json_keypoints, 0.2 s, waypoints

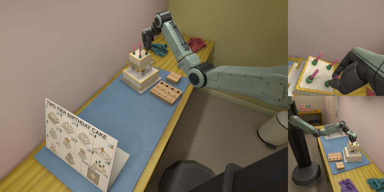R 463 703 299, 4 7 -100, 58 81 8, 0, tips 20 46 148, 22 67 150, 8 54 76, -13 52 67. Base. Camera -300 294 790, 57 32 -75, 49 -87 -1
{"arm": {"points": [458.8, 695.1, 418.6, 457.6, 695.1, 298.2, 469.2, 711.3, 299.8], "thumb": [19.9, 45.9, 148.1], "index": [22.1, 67.2, 149.9], "middle": [8.4, 54.2, 75.9], "ring": [-13.4, 52.1, 67.3]}, "base": [0.0, 0.0, 0.000]}

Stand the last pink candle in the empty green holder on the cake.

{"arm": {"points": [459.3, 695.1, 415.7, 457.6, 694.3, 295.3, 469.2, 710.5, 296.7], "thumb": [19.9, 44.8, 148.0], "index": [22.0, 68.5, 150.0], "middle": [8.4, 54.2, 75.7], "ring": [-13.4, 52.1, 67.2]}, "base": [0.4, 0.0, 0.000]}
